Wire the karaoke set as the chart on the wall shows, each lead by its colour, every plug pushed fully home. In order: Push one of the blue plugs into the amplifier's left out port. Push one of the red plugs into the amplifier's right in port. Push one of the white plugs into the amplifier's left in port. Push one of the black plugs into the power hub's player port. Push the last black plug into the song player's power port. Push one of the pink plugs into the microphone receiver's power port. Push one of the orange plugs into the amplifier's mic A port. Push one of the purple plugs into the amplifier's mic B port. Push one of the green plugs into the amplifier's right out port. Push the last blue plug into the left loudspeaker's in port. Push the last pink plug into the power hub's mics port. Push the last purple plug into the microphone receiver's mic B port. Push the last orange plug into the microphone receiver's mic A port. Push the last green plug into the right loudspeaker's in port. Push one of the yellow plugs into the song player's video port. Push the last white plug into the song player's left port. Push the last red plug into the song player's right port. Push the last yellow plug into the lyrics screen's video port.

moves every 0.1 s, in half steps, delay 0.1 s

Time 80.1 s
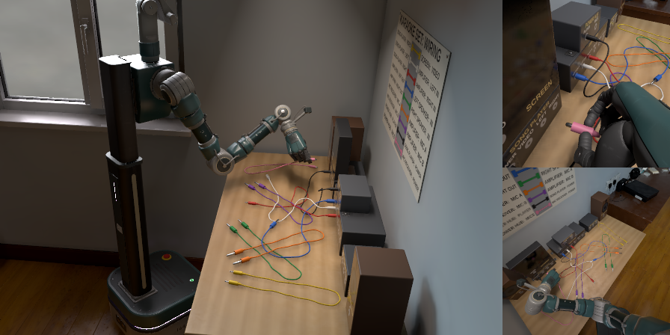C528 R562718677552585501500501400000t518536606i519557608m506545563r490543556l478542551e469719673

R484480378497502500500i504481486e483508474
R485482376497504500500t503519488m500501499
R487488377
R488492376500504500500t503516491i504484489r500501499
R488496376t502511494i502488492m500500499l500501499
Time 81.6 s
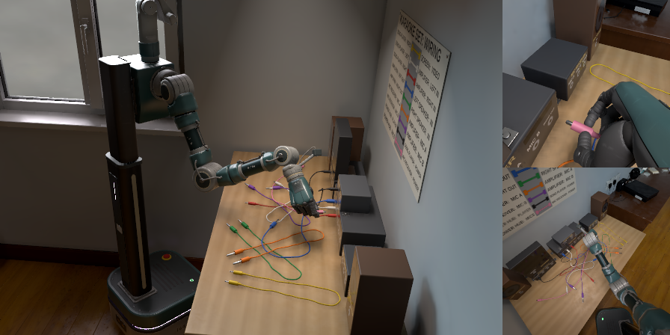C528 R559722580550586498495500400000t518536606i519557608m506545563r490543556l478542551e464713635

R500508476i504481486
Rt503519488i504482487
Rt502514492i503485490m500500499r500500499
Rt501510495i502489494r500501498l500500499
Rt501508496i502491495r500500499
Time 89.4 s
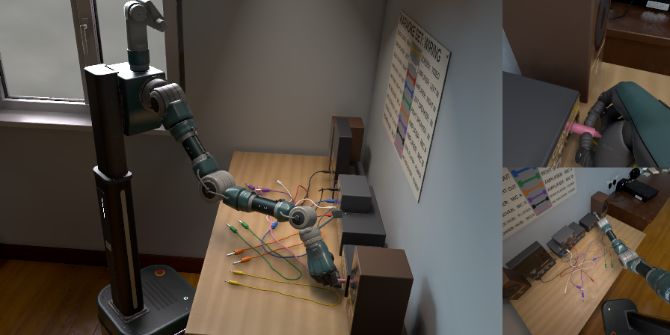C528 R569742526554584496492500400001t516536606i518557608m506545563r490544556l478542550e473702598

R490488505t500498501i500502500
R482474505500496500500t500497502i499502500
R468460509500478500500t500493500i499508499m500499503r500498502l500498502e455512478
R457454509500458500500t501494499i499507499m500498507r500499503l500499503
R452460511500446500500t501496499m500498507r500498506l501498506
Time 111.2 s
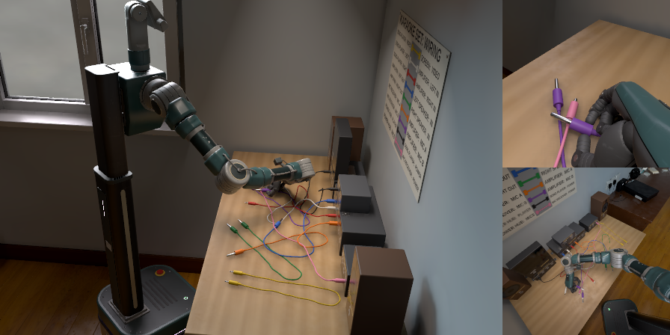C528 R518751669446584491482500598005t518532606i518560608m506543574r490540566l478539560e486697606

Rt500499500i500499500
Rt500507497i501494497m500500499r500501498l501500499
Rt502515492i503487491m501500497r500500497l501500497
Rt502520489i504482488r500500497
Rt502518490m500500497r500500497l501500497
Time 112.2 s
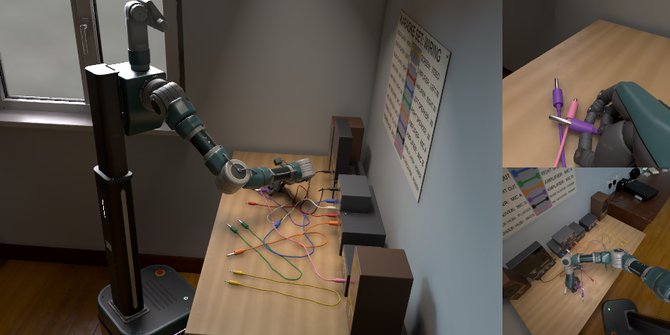C528 R518751669446584490482500598000t518536605i519558607m506543566r490540559l479540554e486697606

Rm500500497r500501498l500501498
R499496499
R497486497
R500468494500506500500t503517490i503482489m500501499r499501499l500501499
R501440484499522499500t503513493i502486492m500501499r499501498
R504426474499538499500t502509496i501490495m500501498l500501498
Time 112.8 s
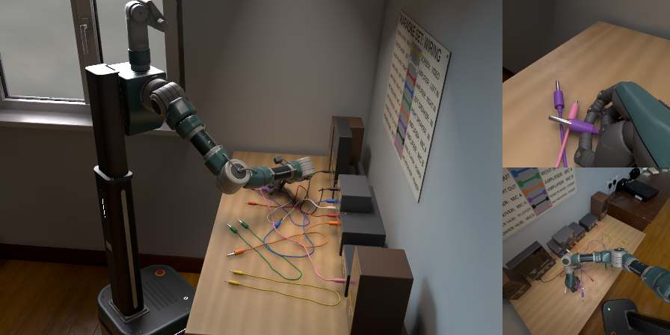C528 R519746668446584492486500599001t518535605i519558607m506544563r490541557l478541552e485695601

R505434464497548500500t502508497i502491496m500501499r500501499
R508450461497554500500t501511495i502489494r500502499
R509460460496556502500i502488494
R511466458496556502500t501510495i502490495
R511472458496554502500t502508496i502491496l500500501
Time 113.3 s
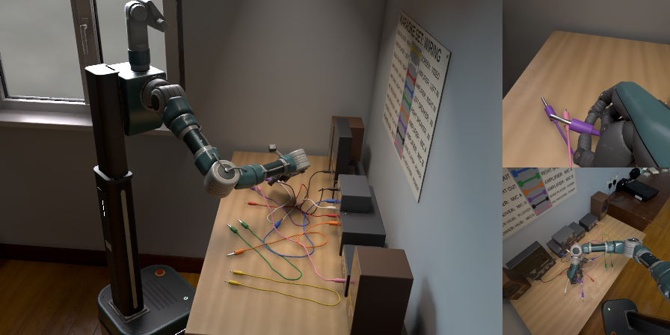C528 R521732659448584514531504595002t518535606i518558607m506545562r490543555l478542550e474685581

R510476456497554500500
R512478454497554500500
R510482453496554502500t501509496i501490495
R510484453497554503500t502511494i502488493
R513486453497556503500t502514493i503486492e441498476
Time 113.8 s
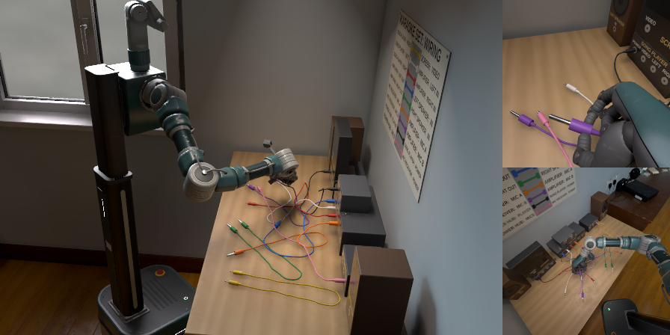C528 R526726648459584535573507568002t518534606i518558608m506545562r490543555l478542551e457684570

R514488451497556503500e445496480
R513492453497554503500t501509496i501491495
R515494454497554503500t501511495i502489494
R515496454499554504500t501508496i502492495
R515498454499556504500
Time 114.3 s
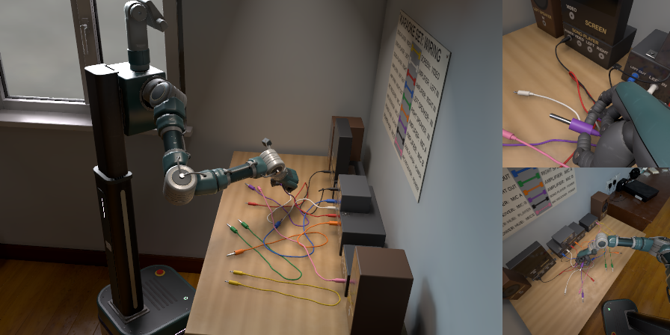C528 R531724636478584549596510525002t518534606i518558608m506545562r490543555l478542551e444684567

R516498452499556504500
R517500454499554504500t501510495i502490494
R517502454499554504500t501509496i501491495
R517504454499556504500t501510496i501490495
R519504455500556506500t501510495i501490494
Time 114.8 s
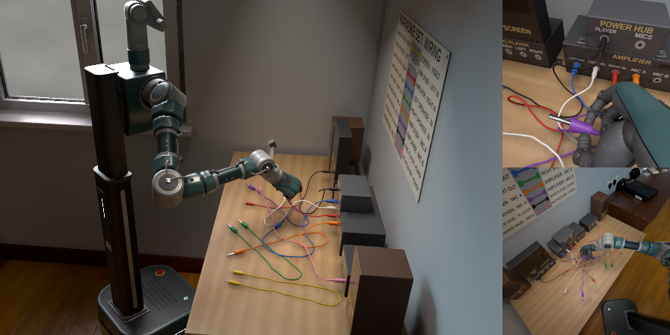C528 R536724623501584554596514475002t518534606i519558607m506545562r490543555l478542551e436690569

R520506456502556504500t502513494i503488493
R522510455502556504500t502515492i503486491e504528522
R522512455502554504500t502517491i501484489e511528523
R523512456500554503500t503516491e518530525
R525514458500556503500e524530530
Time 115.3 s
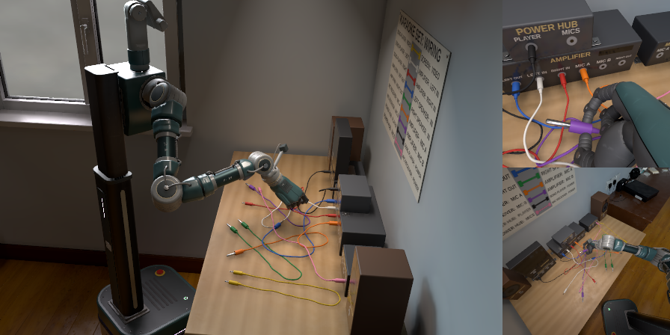C528 R543726611524584549572519433001t517535605i519558607m506545562r490543555l478542551e437698575

R525516458502556504500t504518490i504483489e529528531
R526520459503554503500t503516492i504484491e534526534
R528524460503554503500t503518490i504483489e540526533
R531526463503556503500t501515492i503485491e547524537
R534530466503556503500t501510495i502489494l500500499e552522541
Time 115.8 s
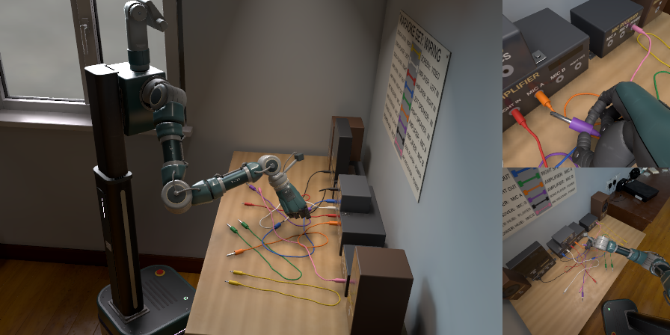C528 R551732599543584534530522407002t519535605i518558607m506545562r490543555l478542551e446705584

R538536467503554503500t501512494i502488493e558518547
R540542471501546501500t501509496i502491495e556514542
R537542480500528500500t501509496l501500500e545506530
R529534489500512500500t501511495i502489494l501500501
R512516495t501513494i503486492
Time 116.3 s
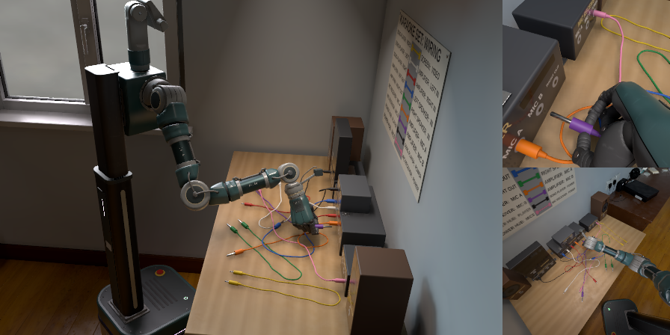C528 R562742591551584517493524403002t519535606i519558607m506545562r490543555l478542550e458708594

Rt501510495i502489494
R497498500t501508497i502491496
hold
Ri502491495
hold
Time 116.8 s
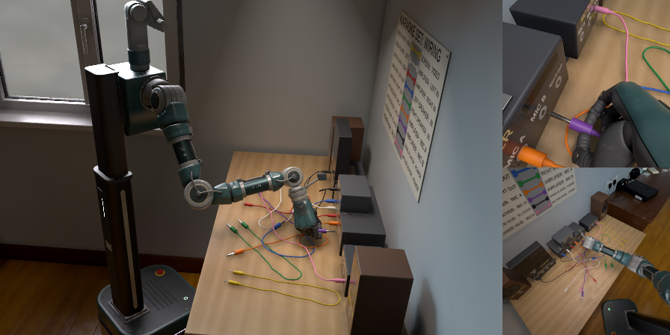C528 R563744591551584517493524403003t519534606i519558608m506545562r490543555l478542551e458708594

hold
hold
hold
hold
hold
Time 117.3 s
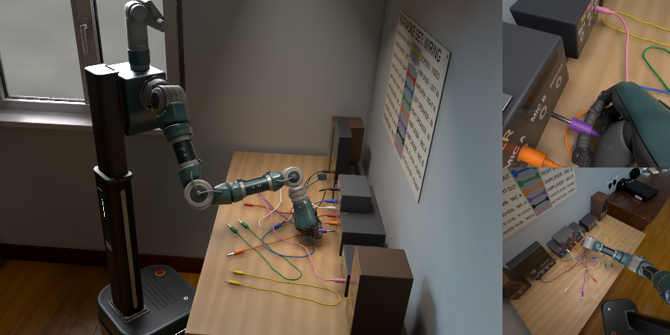C528 R563744591551584517493524403003t519534606i519558608m506545562r490543555l478542551e458708594

hold
hold
R503498503
R507498504
R509498502
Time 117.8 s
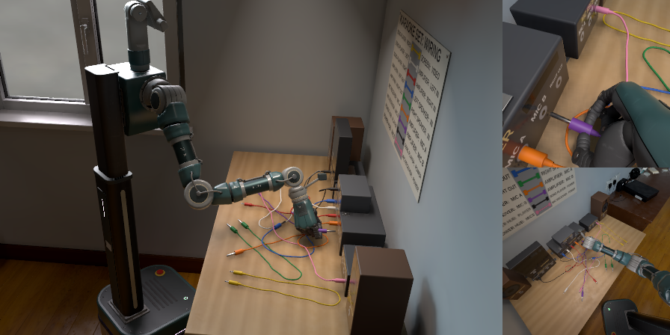C528 R564744591551584517493524403003t519534606i519558608m506545562r490543555l478542551e459708594

R507498501
R506498500
R507496498
R506494497
R506494497
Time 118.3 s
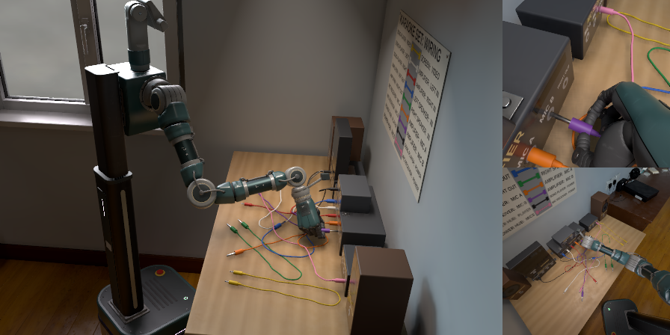C528 R566743591551584517493524403003t519534606i519558608m506545562r490543555l478542551e461707595

hold
R500496500
hold
hold
R504498498
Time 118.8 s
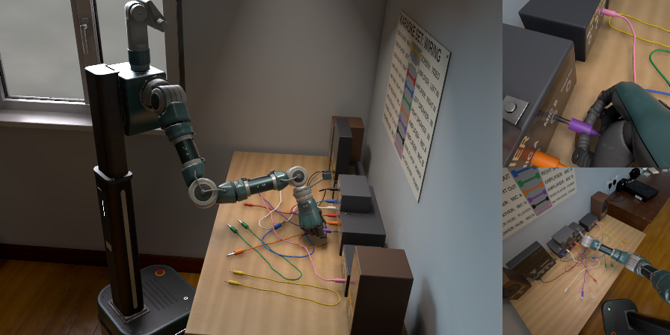C528 R567743591551584517493524403003t519534606i519558608m506545562r490543555l478542551e462707595

R511498497
R514498496
R514496496t500510495i501490494
R515494498t501512495i502488493
R514496499t502514493i503487492
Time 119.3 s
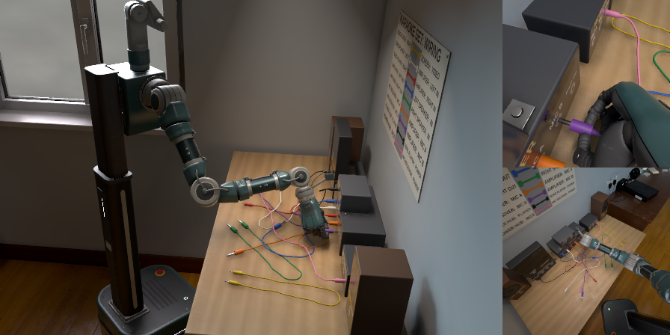C528 R570743590551584517493524403002t518534606i518558607m506545562r490543555l478542551e465706596

R510498501t503516492i504485490
R510496504t504517490i504483489
R510496507t504519489i504482488
R512496505
R516496503500500497500t503518490
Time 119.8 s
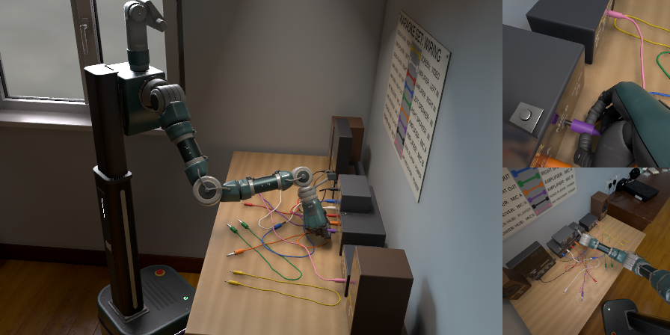C528 R571743590551584517492524403001t518535605i518558607m506545562r490543555l478542551e466706596

R520494499
R524494500500500494500
R521494500500500492500
R516494501
R511492502498500496500
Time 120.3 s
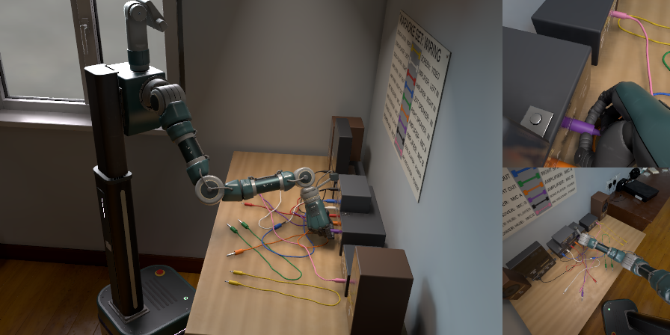C528 R574743590554582517492524403001t517535605i518558607m506545562r490543555l478542551e467706597

hold
hold
R504496501t503514493i503485491
R497498500t501505498i501494498
R497498500t500499500i499500500
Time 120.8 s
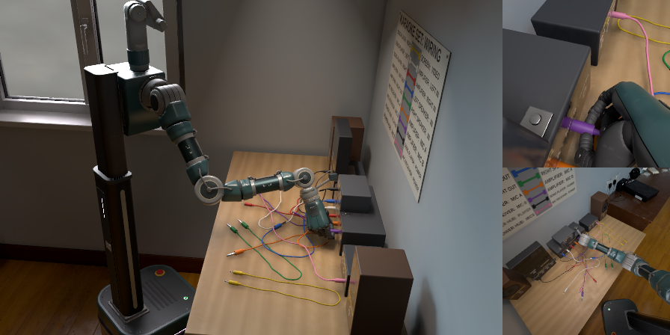C528 R574743590555582516492524403002t517535605i519558607m506545562r490543555l478542551e467706597

R496496502i500501500
R490486502t500498499i500501499e497496489
R478472504500496500500t500498500i500501499e485494481
R452452505499480499500t499494501i499505499m500499502r500499501l500499501e455494460
R427442507494460500500t500495501i499505500m500499506r500499502
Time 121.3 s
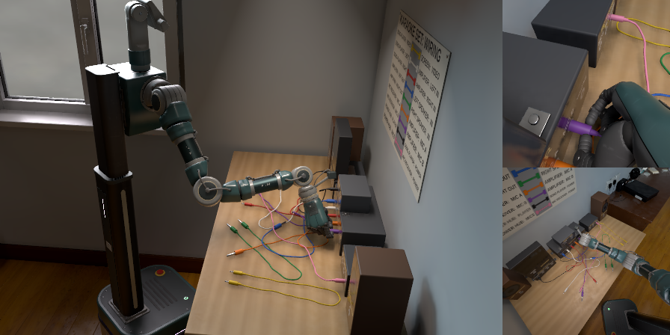C528 R571739590555582517495524403006t517532605i518562607m506545562r490543556l478542551e462706593

R414446506493448502500r500498506l501498505
R414458506494444500500m500500506r500499504l501499504
R415470507493442499500m500500506r500499506l500500504
R414478509493444499500m500500505r500499505l500499504e397468450
R414484509494444497500m500500503l501499504
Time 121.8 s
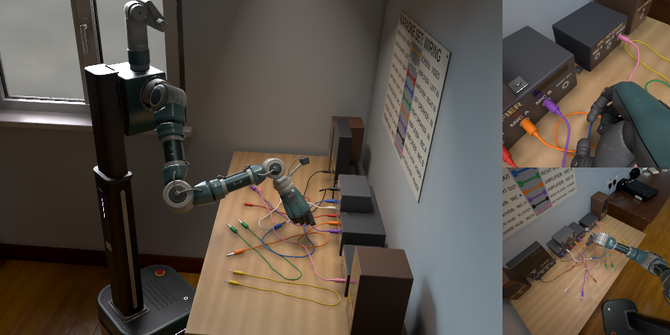C528 R549728592542584535540518410013t517528606i517567607m506544572r490541563l478540556e436701578

R415488507494444497500m500500502
R417492509494444497500r500500501
R418496510496444496500t500500501e411456479
R418500510496444496500e418474499
R420504508496444496500e426490514
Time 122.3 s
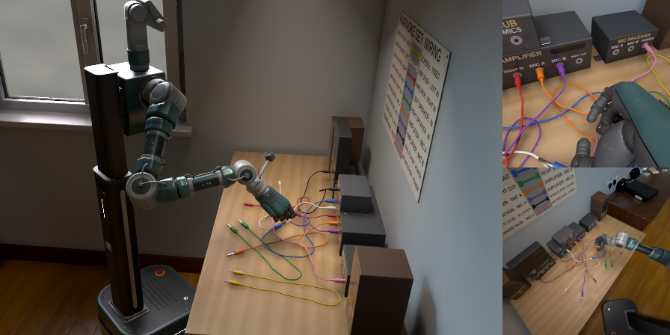C528 R526726594523585548579513440013t517528606i517567608m506544574r490540566l479539559e412691572

R421508510497444494500e436498520
R424512510497444494500e445506526
R425516508497442494500e458516532
R427518509497442494500e469522534
R430522512498442493500e477512522
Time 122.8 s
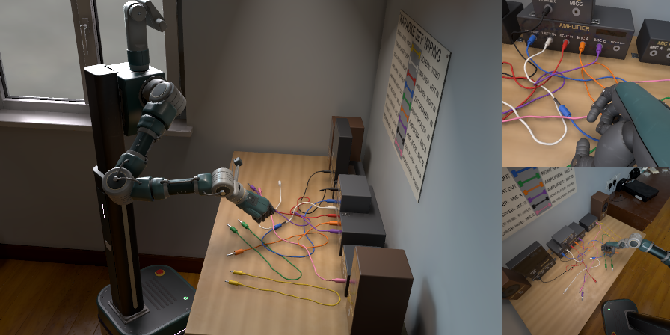C528 R505728596502586551599507486013t517528607i517567608m506544574r490540566l479539559e397693579

R433528512498442493500
R438536509500444494500
R447544508500446494500
R464548508501460496500
R478544507500478497500
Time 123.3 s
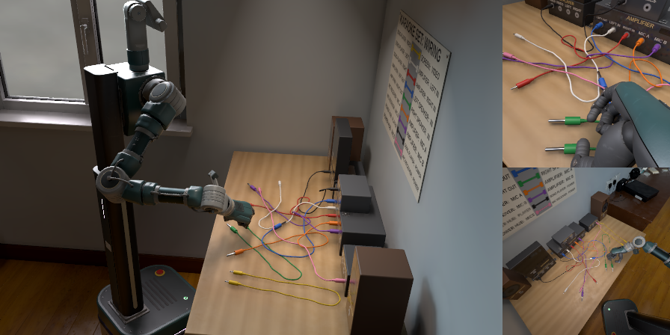C528 R488737598483587547594500534013t517528607i517567608m506544574r490540566l479539559e395693580

R490528505500490500500
hold
hold
hold
R499500501
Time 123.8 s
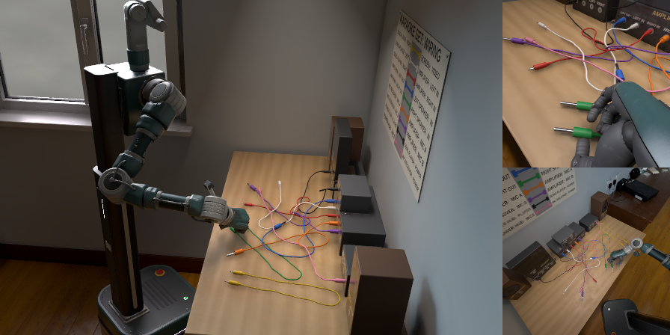C528 R486742598480586546591500540013t517528607i517567608m506544574r490540566l479539559e396694581

hold
R502502504499496499500
R506506505499484499500
R510510507499474501500
R510512507499470501500
R507514507499476499500
R503518506499488499500
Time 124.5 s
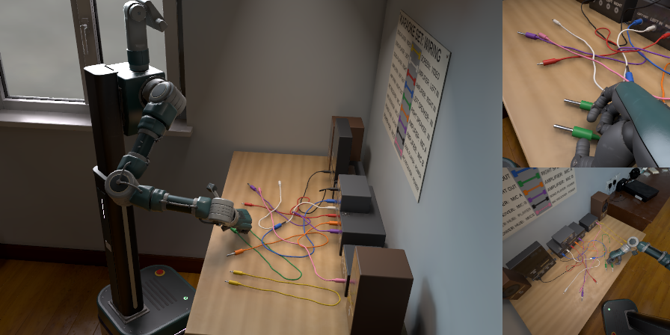C528 R488745599472587541583500556013t517528607i517567608m506544574r490540566l479539559e404694577

R502520504
R500518503
R499518501
R499518501
R500514503
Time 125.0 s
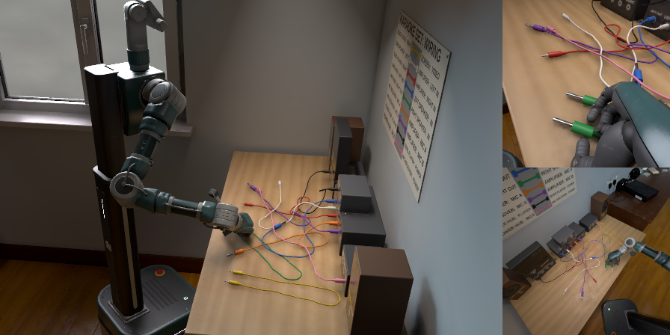C528 R488750599471587540581500559013t517528607i517567608m506544574r490540566l479539559e405696578

hold
R500506503
hold
hold
hold
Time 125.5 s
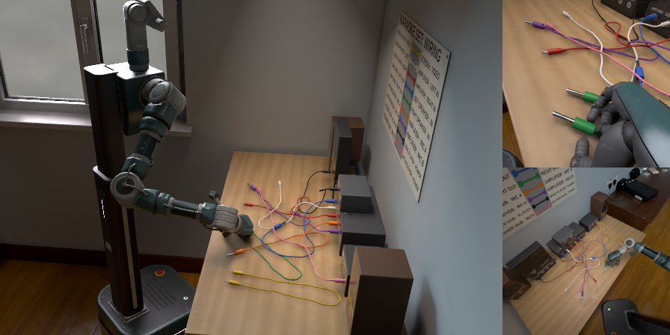C528 R488750599471587540581500559013t518527606i517567607m506544574r490540566l479539559e405696578

R500502503t499505500i500495500
R500498503
hold
Rt500502500i501495500
hold
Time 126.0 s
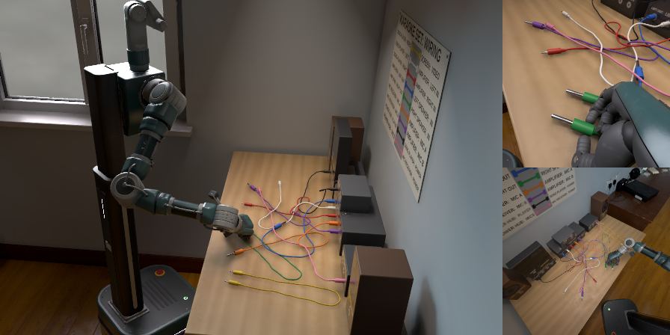C528 R488750599471587540581500559006t517532606i518562608m506544574r490540566l479539559e405696578

Rt500501500i500495500
Rt500501499i500497499
Rt501510495i502491494m500500497r500500498l500501498
Rt502518490i503484489r500500497l500500497
Rt503519489i504483489m500500497r500500497
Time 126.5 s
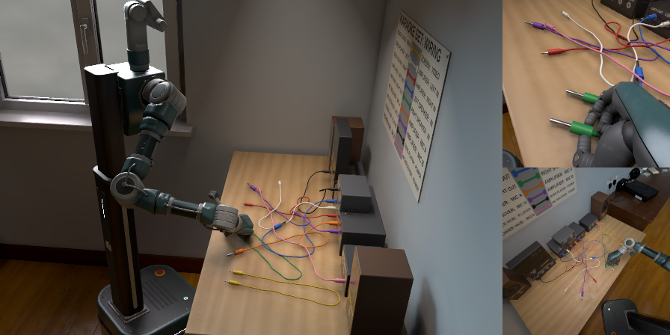C528 R488750599471587540581500558002t517534605i519558607m507544572r490540565l479539558e405696578

R502500504t503520489i503482489m500500497r500500497l501500498
Ri503481489m500500497r500500497l501501498
R502500504m500500497r500500497l501501498
Rt503520488m500500497r500500497l500500498
hold
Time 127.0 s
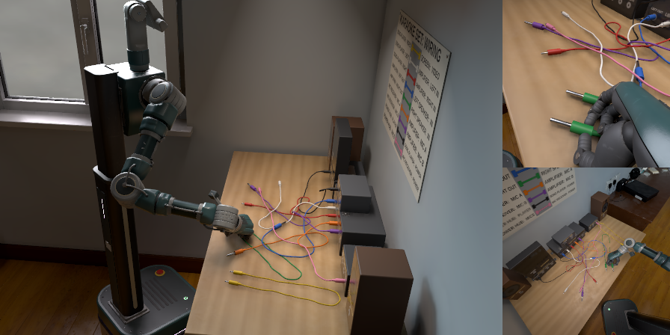C528 R488750599471587540581500558002t517534606i518558608m507544568r490540560l479540554e405696578

Ri504482487m500500497r500501497l500500498
R500494503
R500486503
R506462500500508500500m500501498r499501499l500501499
R515430498499522501500e489496501
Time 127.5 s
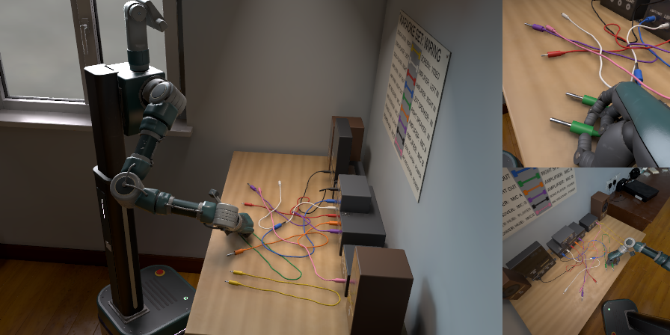C528 R489747599472587541582500557002t517534606i519558608m507544564r490541557l479540552e404695577

R524416492499536504500e485506511
R531426490497546506500r500501499l500501499e486506512
R538444488499552507500
R542456486500554506500
R545466486499554504500
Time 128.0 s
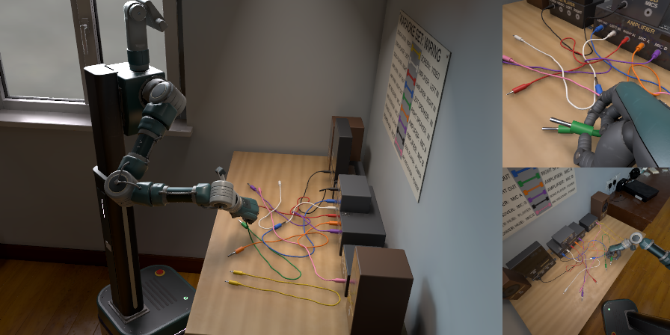C528 R498729596486587548598505519002t518534606i519558608m507545563r490542556l478542551e401695579

R546472485499554504500
R547478486500554506500
R550482486500554506500
R552488487500554506500
R552492487502554504500
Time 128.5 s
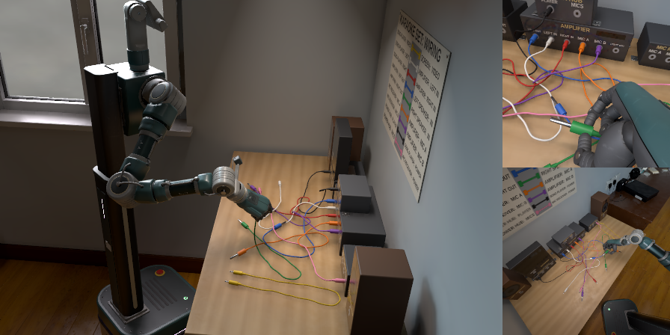C528 R511724592506587550595510471002t518534606i519558608m507545563r490542556l478542551e404697580

R553496486503554506500
R553498486503554506500
R556502486503554506500
R556506486503554506500
R559510486503552503500
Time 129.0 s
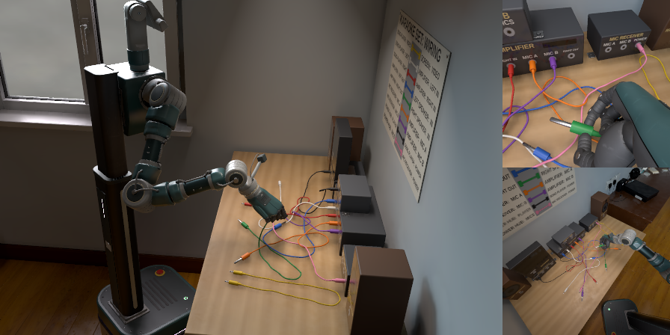C528 R526724587525586545570516430002t518534606i519558608m507545563r490542556l478542551e417705584

R559512486503554503500
R560516487504554504500
R562522485504554504500
R564528485504554501500
R566532487504554501500
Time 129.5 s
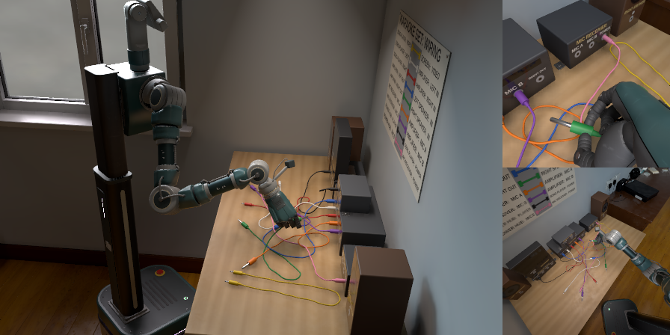C528 R544730582542585532529521407002t518534606i519558608m507545563r490542556l478542551e437713593

R567540488504552501500
R573550488504552501500e591504542
R566552489504540501500e580496534
R549546493501522501500e555494523
R527532497
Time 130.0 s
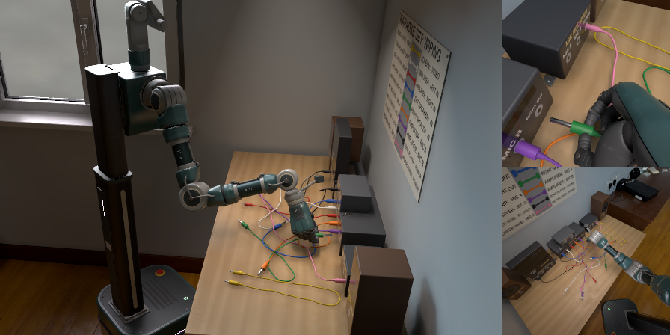C528 R561742579550585518493525403002t517534606i519558608m507545563r490542556l478542551e457714603

R510514498
hold
hold
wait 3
R497498500
hold
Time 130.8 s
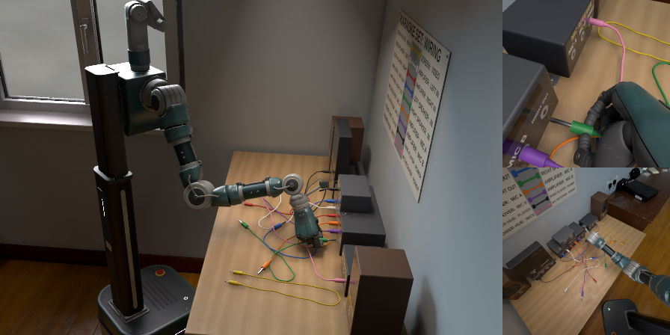C528 R563744579550585517492524403002t517534606i519558608m507545563r490542556l478542551e458714603

hold
R501494496
R507490490
R508492491
R508496497
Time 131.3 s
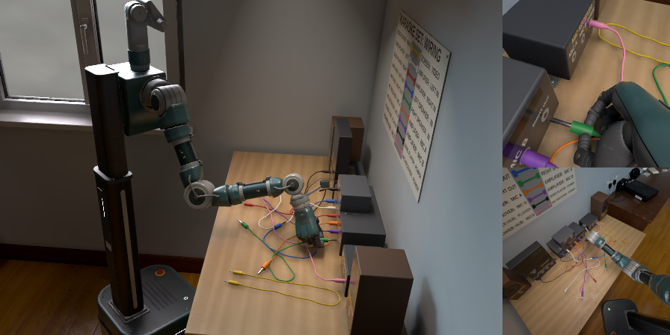C528 R564743577551585517492524403002t517534606i519558608m507545563r490542556l478542551e460713603

R507498501
R507496501
R504498501
R506496503
hold
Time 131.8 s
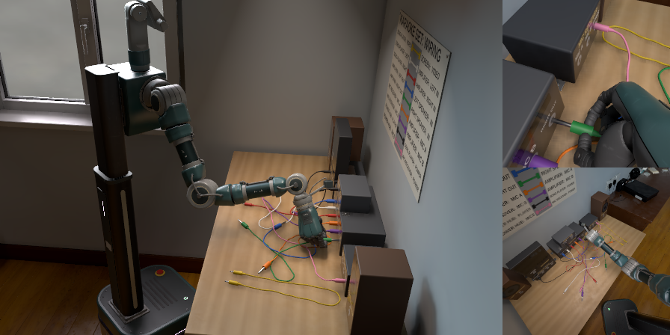C528 R566743577550585517492524403002t518534606i519558608m507545563r490542556l478542551e462712603

hold
R499498501
hold
hold
R504498501
R510498501
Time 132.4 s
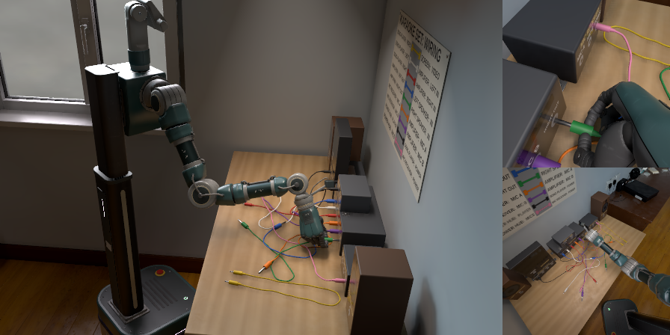C528 R567743577550585517492524403002t518534606i519558608m507545563r490542556l478542551e463712603

R513498501
R514496502
R517496502
R518496500
R511496502
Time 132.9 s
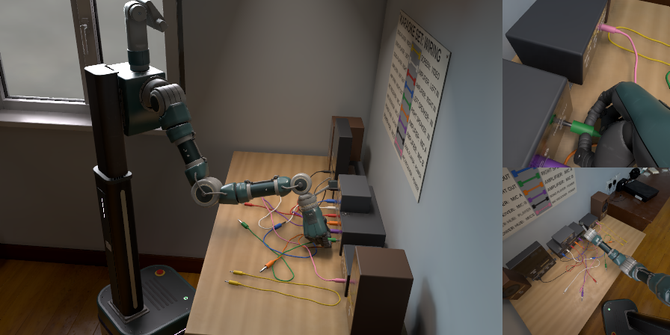C528 R570743577550585517492524403002t517535606i518558608m507545563r490542556l478542551e466711604

R513496504
R513496506
R513496506500500497500
R517496505500500494500
R521496503500500492500
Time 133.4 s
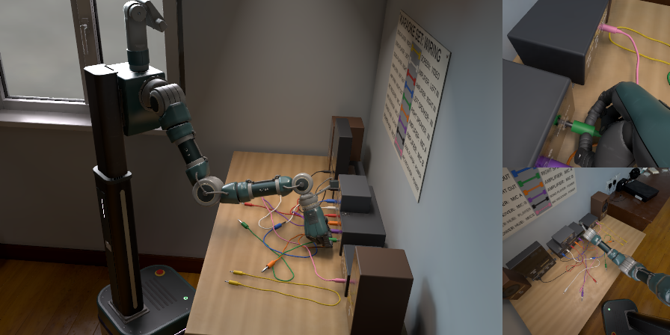C528 R571742577551584517491525403002t517535605i518558608m507545563r490542556l478542551e466710604

R524496500498500490500
R521496500498500490500
R516494503500500492500
hold
hold
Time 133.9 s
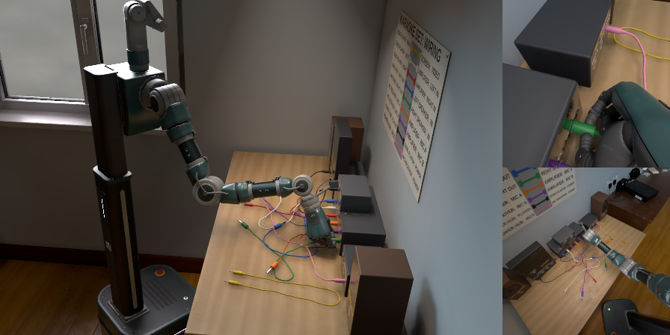C528 R573742577556581516492525404002t516535605i518559608m507545563r490542556l478542551e467711605

Ri504479487r500501500
R509496502t504519490i504480488
R501496501t503511495i502488493m500499503r500499502l501499502
R496498502t502500500i500500498m500499506r500498506l501498505
R496498502t501493501i499507500m500498508l501497506
R494494503t501492501i499508500m500499508r500499507l500499506
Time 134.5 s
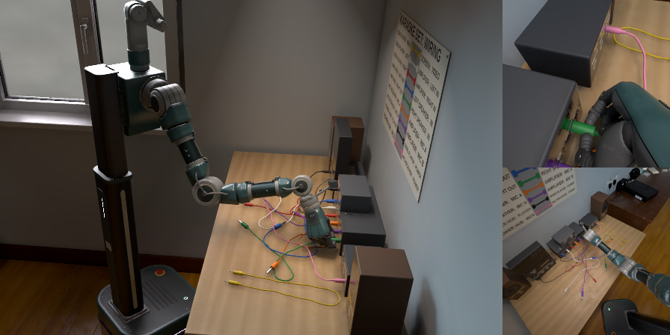C528 R573742577557581516492525403002t517534605i518560607m507544567r490541560l479540554e466711605

R489484503t500492501i499508500m500500506
R473468506499496501500t500497500i499503500r500499503l500500502e484500485
R448442510496484502500e457502470
R426428514490472502500t500501500i500498500r500500501e434506460
R416438519490464502500e421506459
